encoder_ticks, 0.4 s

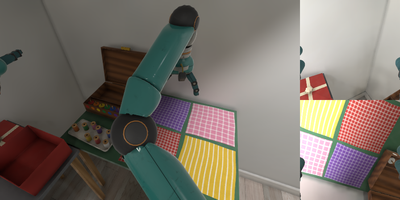R joints 167 -6 108 72 63 115 56, 523 -174 1131, 0 0 -100, 0 100 0, 126, tips 0 -75 146, 12 74 147, -12 74 147. L joints 158 90 -76 119 -132 112 -19, 515 377 1283, 78 61 -17, 62 -79 0, 126, tips 0 75 145, 12 -74 147, -12 -74 147. Torso joints 333. Base. Camera 112 -81 1479, 74 0 -68, -3 -100 -3
3946,1982,3271,2862,2762,3357,2681,126,0,-75,146,12,74,147,-12,74,147,3841,3076,1180,3401,544,3320,1832,126,0,75,145,12,-74,147,-12,-74,147,333,0,0,2048

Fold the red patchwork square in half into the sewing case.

3946,1983,3271,2863,2761,3357,2679,126,0,-75,146,12,74,147,-12,74,147,3842,3075,1181,3402,544,3322,1833,126,0,75,145,12,-74,147,-12,-74,147,333,65,56,1968
